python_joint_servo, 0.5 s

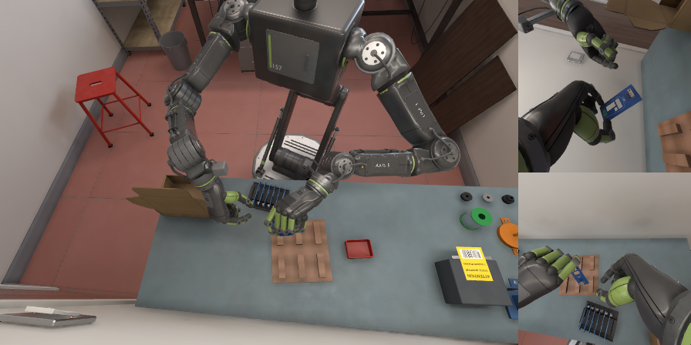R joints 75 7 -55 68 73 -79 57, 548 94 202, -44 51 -74, 90 22 -38, 5, tips 15 32 124, 16 61 125, 6 43 74, -10 40 66, -21 39 60. L joints 40 55 -44 122 15 -47 12, 562 206 189, 74 19 -64, -56 70 -44, 18, tips 17 -23 107, 17 -68 108, 6 -43 69, -9 -41 61, -21 -40 55. Torso joints 371. Base. Camera 691 263 813, -37 -29 -88, -48 87 -8
right.servo_j([1.301, 0.125, -0.968, 1.192, 1.273, -1.384, 0.996])
right.gripper.move(0.005)
right.move_thumb(0.015, 0.032, 0.124)
right.move_index(0.016, 0.061, 0.125)
right.move_middle(0.006, 0.043, 0.074)
right.move_ring(-0.010, 0.040, 0.066)
right.move_little(-0.021, 0.039, 0.060)
left.servo_j([0.703, 0.952, -0.771, 2.133, 0.260, -0.824, 0.217])
left.gripper.move(0.018)
left.move_thumb(0.017, -0.023, 0.107)
left.move_index(0.017, -0.068, 0.108)
left.move_middle(0.006, -0.043, 0.069)
left.move_ring(-0.009, -0.041, 0.061)
left.move_little(-0.021, -0.040, 0.055)
torso.move(0.371)
base.move(0.000, 0.000, 0.000)

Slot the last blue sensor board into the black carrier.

right.servo_j([1.324, 0.051, -0.981, 1.135, 1.225, -1.424, 1.285])
right.move_index(0.016, 0.062, 0.126)
left.servo_j([0.498, 0.858, -0.659, 2.269, -0.167, -0.893, 0.333])
left.gripper.move(0.003)
left.move_thumb(0.016, -0.025, 0.105)
left.move_index(0.017, -0.063, 0.106)
left.move_ring(-0.010, -0.041, 0.061)
